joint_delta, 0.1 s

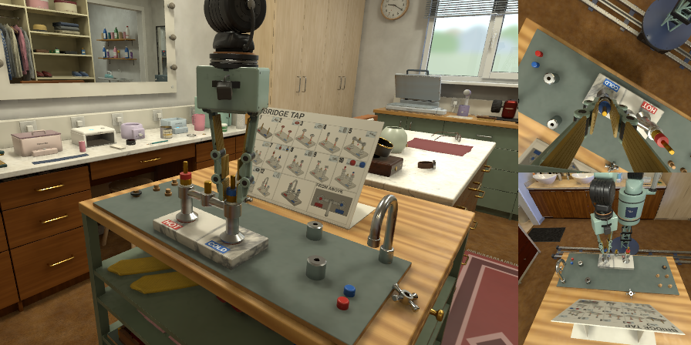R joints 17 44 98 0 38 141, 805 -236 1014, 0 0 -100, -38 92 0, 25. Torso joints 233. Camera 323 -681 1257, 75 59 -30, 63 -78 4

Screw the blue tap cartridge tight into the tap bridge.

R499500500501501701491
